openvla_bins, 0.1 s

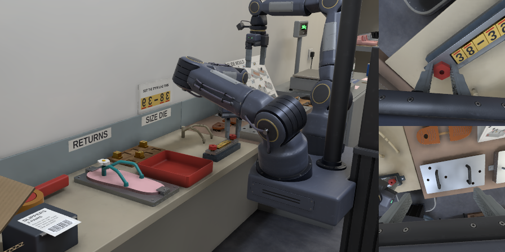R 272 -259 1867, -4 96 27, 59 -20 78, 110. L 164 34 1730, -4 96 27, -96 4 -29, 31. Camera 1351, 4 -96 -27

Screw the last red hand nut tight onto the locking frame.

128 128 128 128 128 128 255 128 128 128 127 161 137 94
